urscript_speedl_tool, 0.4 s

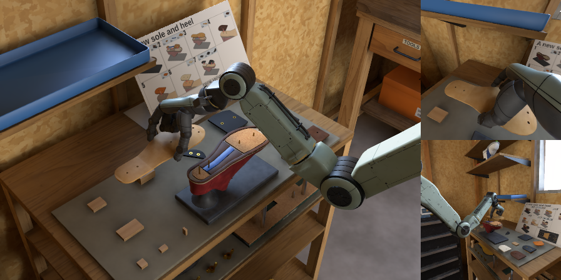R -110 856 963, -32 89 -32, -72 -1 69, 54, tips 20 7 149, 19 107 150, 8 53 76, -13 51 68. Camera 1808, 0 66 75, 100 -1 0

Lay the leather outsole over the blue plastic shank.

speedl(in_tool([-0.098, -0.156, -0.151, 0.00, 0.00, 0.00]), a=5)
rq_move(168)
set_thumb([0.000, 0.000, 0.000])
set_index([0.000, 0.000, 0.000])
set_middle([0.000, 0.000, 0.000])
set_ring([0.000, 0.000, 0.000])
